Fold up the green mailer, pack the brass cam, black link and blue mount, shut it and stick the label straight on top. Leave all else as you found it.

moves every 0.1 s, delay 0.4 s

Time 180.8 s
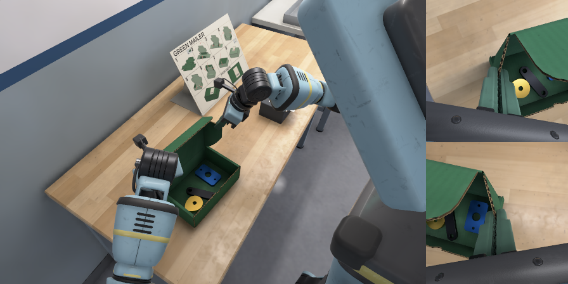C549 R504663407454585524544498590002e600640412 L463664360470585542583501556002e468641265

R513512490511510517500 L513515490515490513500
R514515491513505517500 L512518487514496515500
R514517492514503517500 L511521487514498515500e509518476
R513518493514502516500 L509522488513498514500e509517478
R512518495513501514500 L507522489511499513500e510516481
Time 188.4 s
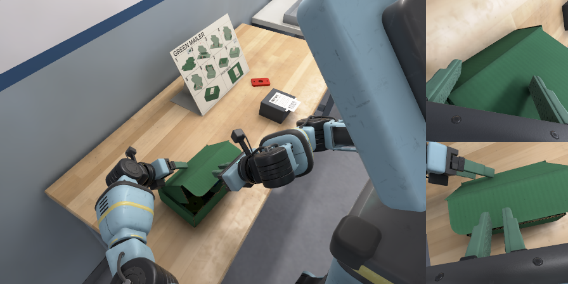C549 R498657355449573545566500575016e570650384 L468687380547570554579440510090e470634280

hold
R498505501
R497511502 L501501499
R497515503 L502501499
R496515503 L502501498
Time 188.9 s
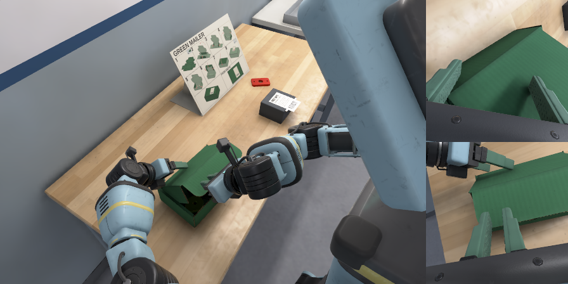C549 R496657353449574544566500575016e568650381 L468687380547570554579440510090e470634281

R496517504
R496520504
R499525501
R502528499e509509500 L501502500
R499525501 L500502501
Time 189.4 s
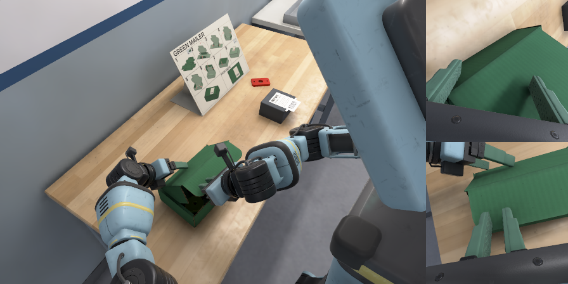C549 R494664354449574544566500575016e571653382 L468687380547570554579440510090e470634280

R493519506 L499503501
R491516508 L500504500
R492516507 L500505500
R494517505500500499500 L499505500
R496516504 L500508500499500500500
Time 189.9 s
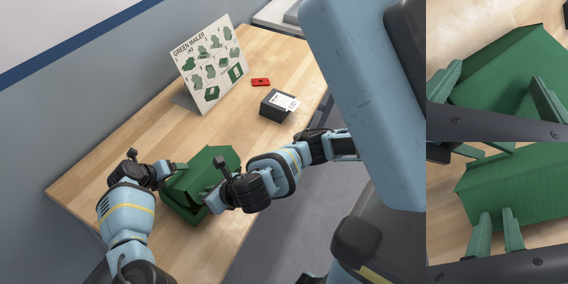C549 R493678356449574544566501575016e575657382 L468689379546570554579440510090e470635280

R499513501 L501510500
R501510500 L502511499
R501507499 L502512498
R501504499 L501512498
R501501499 L501512499
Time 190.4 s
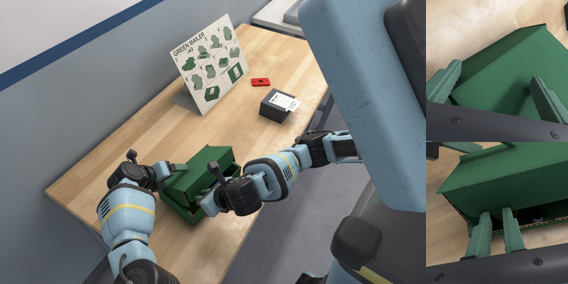C549 R491686358450574544566500575016e576659381 L468691380547570554579440510091e471636281

R503499498 L501511499
R507497494 L501511499
R511494491e501500501 L500511499
R515490487 L500511499
R519487485 L500510499
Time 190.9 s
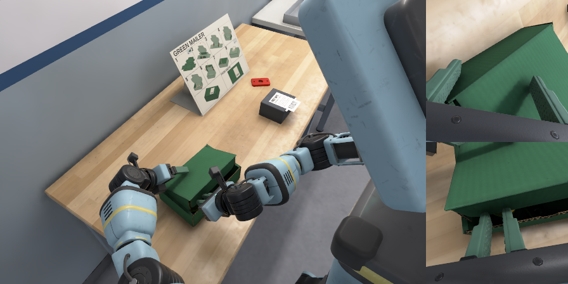C549 R492689356450575544566500575016e578661380 L468694380547569554578439510091e473638282

R523484491 L500510499
R526483501 L500510500
R529483514e515498519 L500511500
R531483525e521496527 L500511499
R533482531e527495529 L500508499
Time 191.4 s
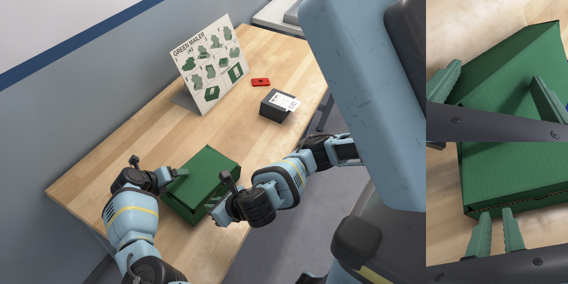C549 R500684350449574544566500575016e579662380 L468697380547570554579439510091e474639283

R533483531e529495528
R522488521e520495519 L496499499
R508496509e507498507 L492488499
L489476499
L490470498
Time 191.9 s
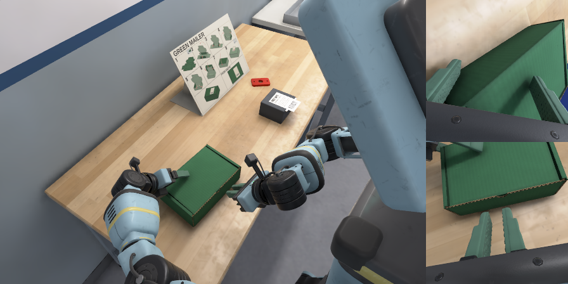C549 R520673361449574544566500575016e592660393 L468699380548569554578439510091e475640284

L492466496e488481491
L494463495e487480488
L496473496
L499491498
hold
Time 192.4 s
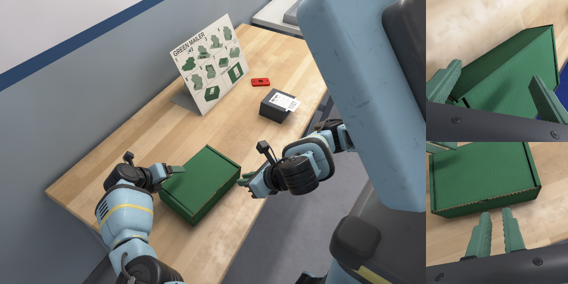C549 R522672364450574544566500575016e594660395 L464686379546571553579440510090e470633281

R500500500
R500500501501499500500 L500499500
R501498517509493498500 L500485500
R501496537519486494500 L500468500
R501495547523482492500 L500472500
